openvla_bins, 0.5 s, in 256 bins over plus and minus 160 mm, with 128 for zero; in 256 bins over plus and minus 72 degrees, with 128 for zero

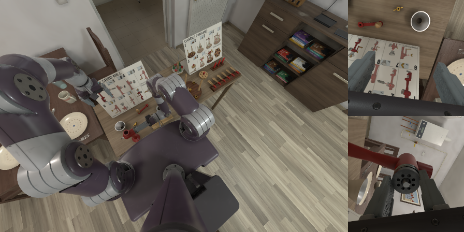R -244 86 786, -83 52 -21, 28 6 -96, 42. L -393 -91 629, 0 36 93, -83 52 -20, 94. Base. Camera 913, 0 -36 -93

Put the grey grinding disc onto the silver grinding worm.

127 129 127 128 128 128 87 128 128 128 128 128 128 255 128 128 128
